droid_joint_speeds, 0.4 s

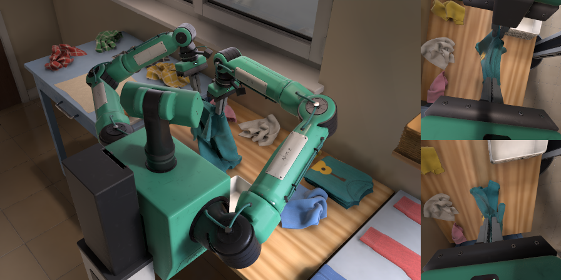R joints 113 -5 -88 83 -66 84 -1, 462 202 290, -1 14 -99, -100 -1 1, 6. L joints 90 68 -57 114 116 -107 -36, 462 325 315, 0 -29 -96, -100 1 0, 2. Torso joints 517. Base. Camera -392 -656 1114, 54 57 -62, 73 -69 0

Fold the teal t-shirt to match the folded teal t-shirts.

[0.00, 0.00, 0.01, -0.01, 0.00, 0.01, 0.00, 0.96, 0.01, 0.00, 0.00, 0.00, 0.00, -0.01, 0.00, 0.98, 0.095, 0.000, 0.000, 0.000]
